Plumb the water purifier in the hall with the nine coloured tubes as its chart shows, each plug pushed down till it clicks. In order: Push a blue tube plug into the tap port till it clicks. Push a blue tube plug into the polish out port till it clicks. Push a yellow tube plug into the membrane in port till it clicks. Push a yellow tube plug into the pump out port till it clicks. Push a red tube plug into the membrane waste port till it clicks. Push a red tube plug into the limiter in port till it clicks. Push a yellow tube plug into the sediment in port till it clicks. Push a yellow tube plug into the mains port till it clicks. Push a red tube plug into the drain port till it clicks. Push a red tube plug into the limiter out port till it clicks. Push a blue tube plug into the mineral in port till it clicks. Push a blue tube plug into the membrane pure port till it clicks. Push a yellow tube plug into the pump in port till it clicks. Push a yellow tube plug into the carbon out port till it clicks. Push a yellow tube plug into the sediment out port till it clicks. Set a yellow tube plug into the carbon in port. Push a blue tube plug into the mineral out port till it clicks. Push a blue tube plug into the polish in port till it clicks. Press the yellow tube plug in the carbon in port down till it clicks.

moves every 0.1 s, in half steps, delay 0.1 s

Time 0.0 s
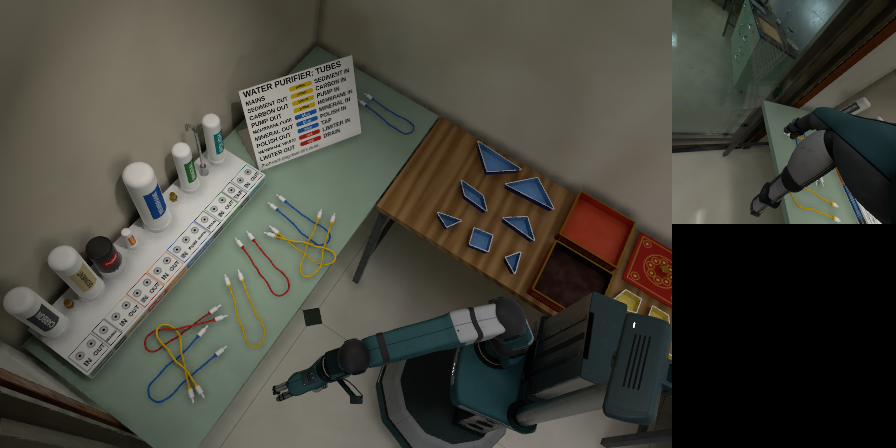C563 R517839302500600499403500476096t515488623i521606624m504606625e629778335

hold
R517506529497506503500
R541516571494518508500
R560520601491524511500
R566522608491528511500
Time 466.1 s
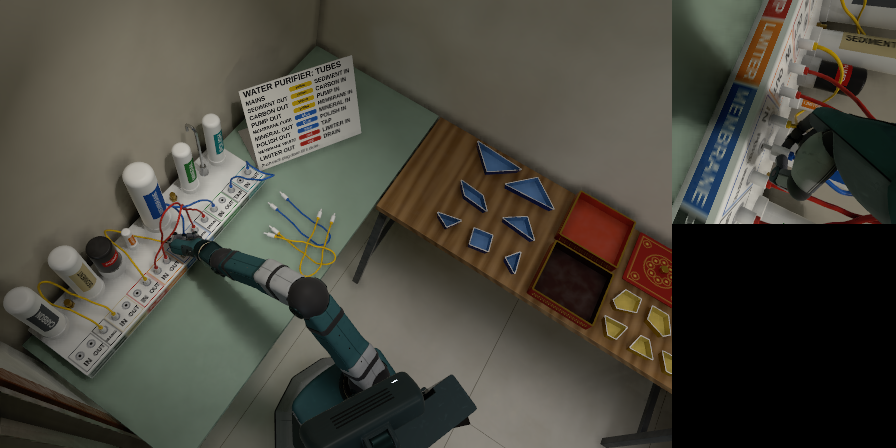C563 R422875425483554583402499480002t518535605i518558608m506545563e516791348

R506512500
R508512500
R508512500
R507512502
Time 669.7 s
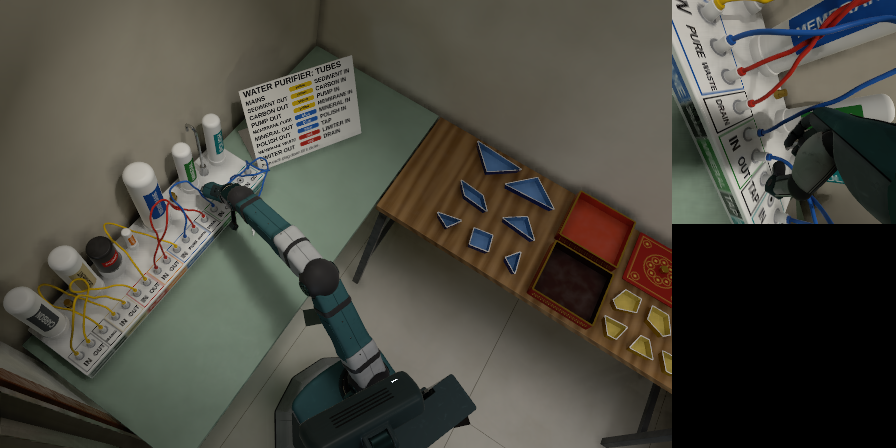C563 R450867457515588545405500532016t517525606i517569608m506544577e523796362

R567482458m500500498
R574484454498504499500m500500498
R575486456498506499500m500500498
R560492464
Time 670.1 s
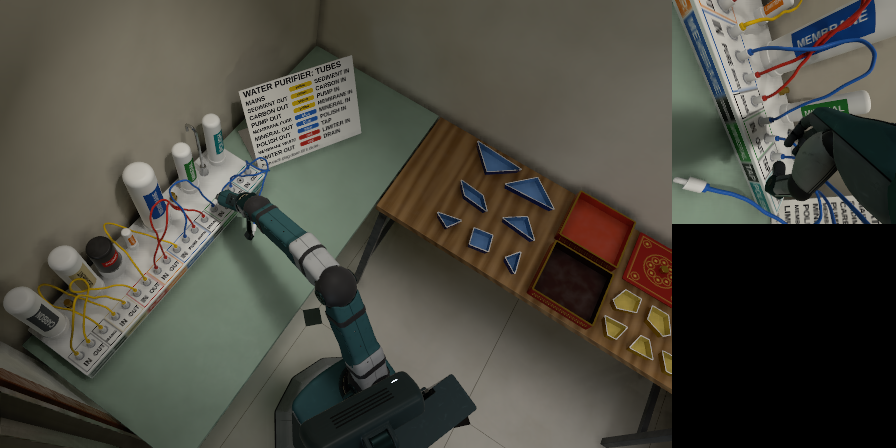C563 R464864447516588544406500535016t517525606i517568608m506544575e532785353

R541498478498504499500
R524508491492508500500
R513518501484514501500
R506528507477518500500
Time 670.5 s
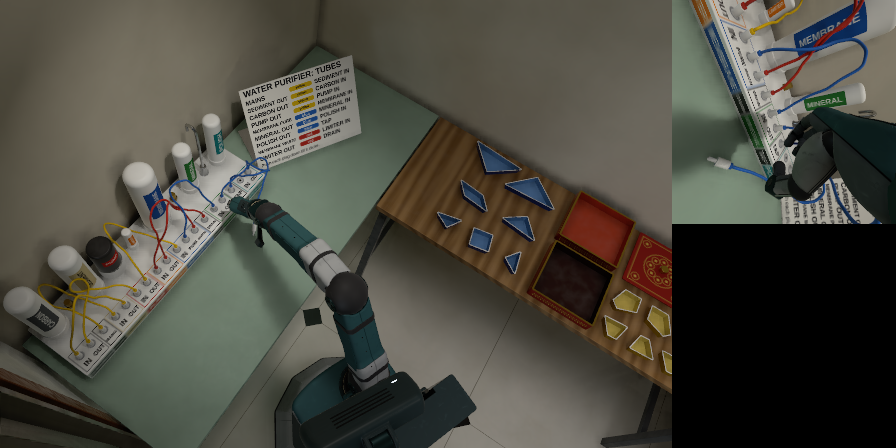C563 R472865442519591538409501541016t517525606i517568608m506544574e537780348

R502534508473522499500
R502534508471524500500
R504532507473524499500
R504532507477522498500
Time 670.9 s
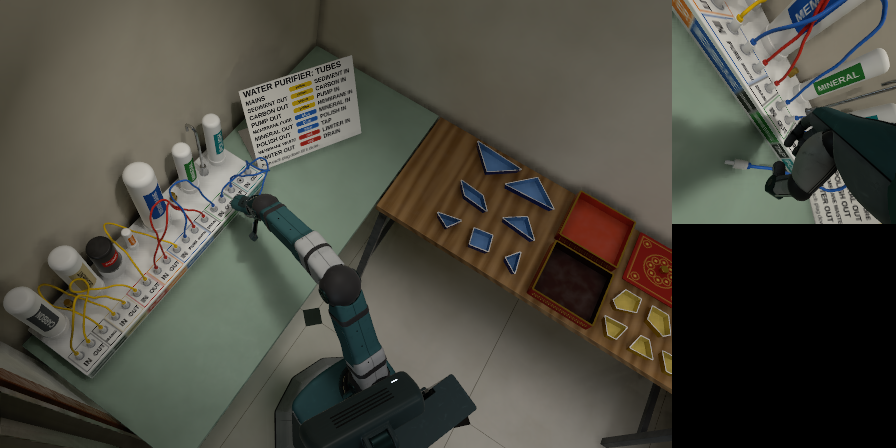C563 R472871443523596518416510553016t517525606i517568608m506544574e534784353

R504532505479522500500
R504532505479522500500
R504530505479524498500
R504524505482518497500
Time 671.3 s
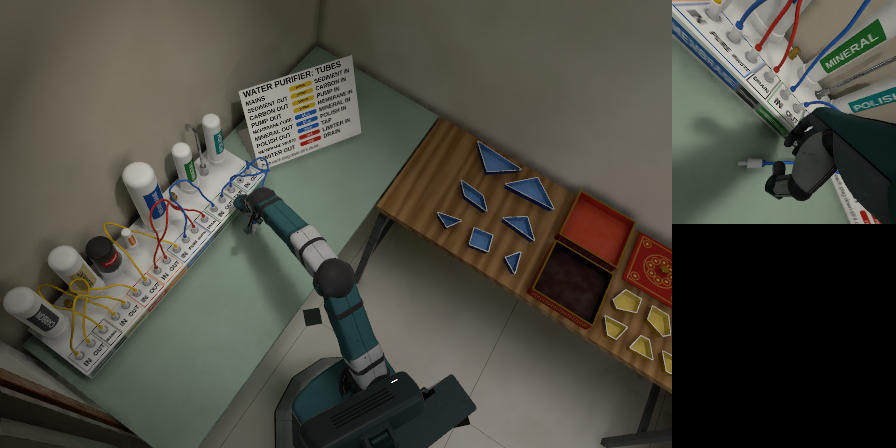C563 R473878443525597498426520564016t517525606i517568608m506544574e531789359

R501512502491508498500
hold
R500498500
hold
hold
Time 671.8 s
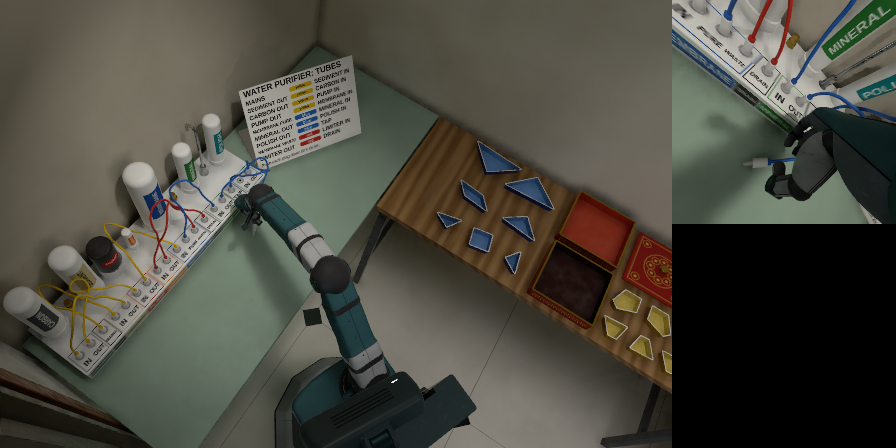C563 R473880444525596491430525567016t517525606i517568608m506544574e530793363

R500500500
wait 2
R500508500501502502500i500501500
R501516498
R501520498503502503500
R501518498503504503500
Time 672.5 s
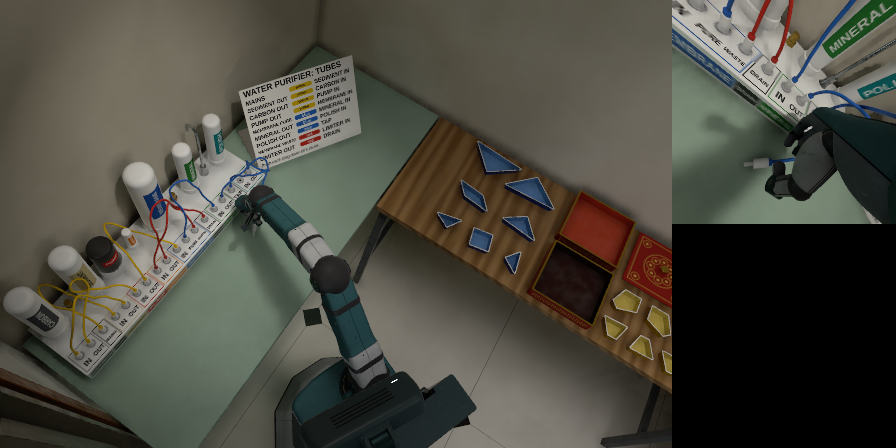C563 R473882444524597491430524568016t517525606i517569608m506544574e530793363

R504516499
R504518499501502502500
R503518497501502502500
R503518497502502501500
